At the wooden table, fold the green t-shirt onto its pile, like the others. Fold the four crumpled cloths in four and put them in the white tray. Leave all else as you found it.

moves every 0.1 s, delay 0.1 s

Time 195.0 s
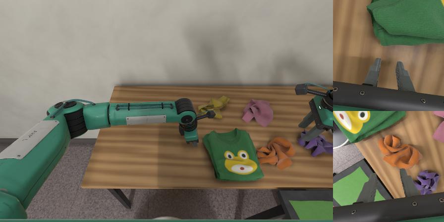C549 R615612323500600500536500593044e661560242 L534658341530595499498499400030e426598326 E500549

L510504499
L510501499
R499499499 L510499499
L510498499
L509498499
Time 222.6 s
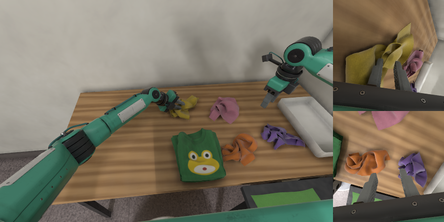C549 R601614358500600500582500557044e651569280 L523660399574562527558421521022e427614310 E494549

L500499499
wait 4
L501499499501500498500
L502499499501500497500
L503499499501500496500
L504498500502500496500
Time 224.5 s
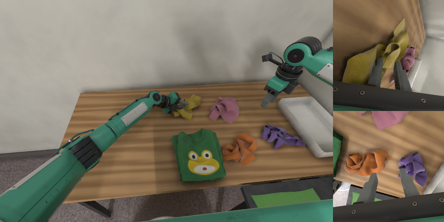C549 R601614358500600500582500557044e651569280 L528660400581550529547413517022e432618307 E494549

L500499499500500506500
L500499499499499512505e499481514
L501497500499499515500
L501499500499499515503
L503498499499499515500
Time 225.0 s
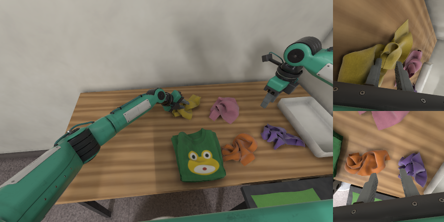C549 R601614358500600500582500557044e651569280 L529660400570565530562424518030e431611313 E494549

L501498500499499516500
L501498500500499515500
L501499499500498514500
L500501499500498514500
L500500499500498514500
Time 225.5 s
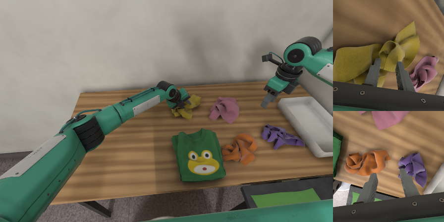C549 R601614358500600500582500557044e651569280 L530660400550581531580443521030e437602318 E494549

L500501499500497514500
L500501499499497514500
L499500500499497514500
L499499499500498513500
L499499499500499508500
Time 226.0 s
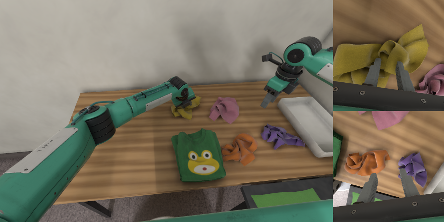C549 R601614358500600500582500557044e651569280 L530661401527591532590465525030e448595320 E494549

hold
hold
hold
L498499498501500500494
L498499498501500500490e501497501
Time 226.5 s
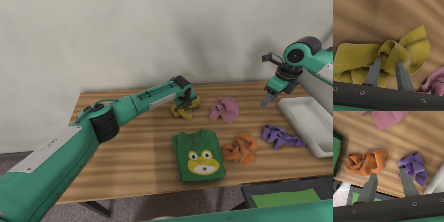C549 R601614358500600500582500557044e651569280 L530661400524591532591467525024e449594320 E494549

L497500498
L497499498500500500494
L497500498
L498499498500500500496
L498500498
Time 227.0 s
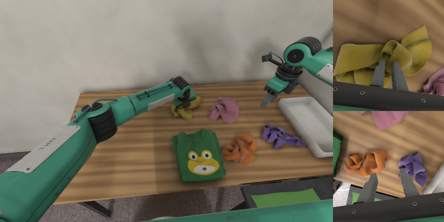C549 R601614358500600500582500557044e651569280 L529662400524591533591467525009e448594320 E494549

L497500498500500500497
hold
L497499498500500500504
L498499498500500500495
hold
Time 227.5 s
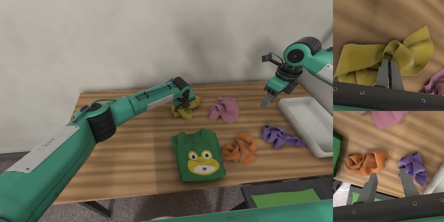C549 R601614358500600500582500557044e651569280 L528662400524592533591467525003e447594320 E494549

hold
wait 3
R498499500 L499496498500500499510
R497500502 L498492497500500499507
R496500505 L497487497
R495501507 L497482496500500500505
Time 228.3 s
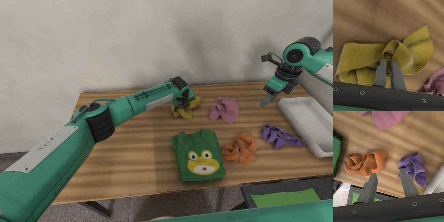C549 R600614359500600500582500557044e650569282 L528661399524591532591467525004e445594321 E494549

R494501509 L498479494
R493502510 L497478493
R492502511 L496479493
R491503511 L496479493500501500505
R491503512502499500500 L493480492499505502500
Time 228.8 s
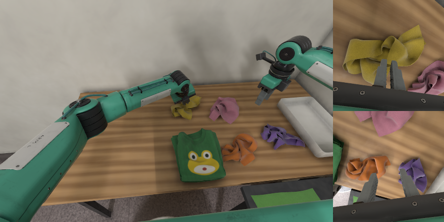C549 R597616365500600500582500557044e647572288 L527650397524591533591467525013e439590323 E494549

R490504513503498500500 L491482490499510504504e491487505
R488505514503497500500 L486482487498513505500
R485505515503497500500 L481481485498514505503
R482506517503497499500 L476481482498514504500
R481507518504497499500 L472481480498513504503
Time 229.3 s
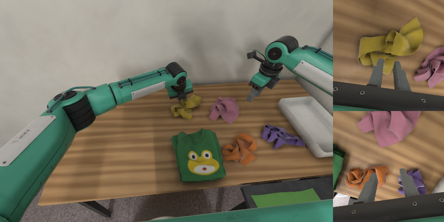C549 R591619373500600504580498560044e642575294 L520641391523594526596474507020e428584324 E494549

R480508519504497500500 L469481478497513505500
R480509520503497500500 L467480476498513505504
R479509522503497500500 L464480475498514505500e465487496
R477509522504497500497 L461480475497514505503e464486494
R477510521504497500500 L459480474497513505500e464487492
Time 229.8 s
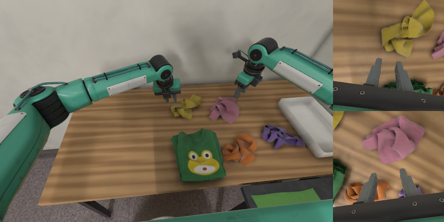C549 R581623384500600509577494564044e634579304 L503631380520596518597482484030e409578322 E494549

R477510521503497500500 L460481473498513505504e464487490
R477509521503497499500 L459482473498514505500
R477509521504497500500 L459482474497514505503
R478509520504497500500 L460483474497513504500
R480509518504497500500 L462484475498513504503
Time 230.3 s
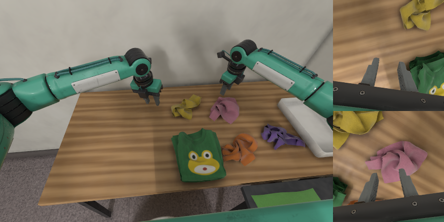C549 R570629396499599515573490568041e624582313 L483622367515598510592490461037e391572316 E494549

R480508518504496500500e480502515 L464485477498513505500
R482507516503497500500 L466486478497513505504
R484506515503497500500 L469488480497514505500
R485507512504497499497 L472490482498514505503
R487505510504497500500 L477491485498513505500
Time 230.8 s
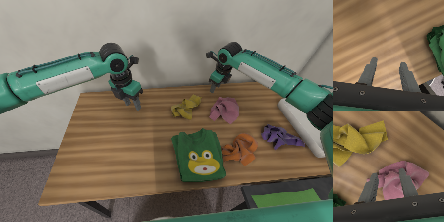C549 R561634405499598520569486571039e615584319 L465615356509600504580495441047e378567308 E494549

R490503508503497500500 L481493488498513505503e492490495
R493502505503497500500 L487495491498513505500
R496501503503497500500 L491496494498513505500
hold
R500499500
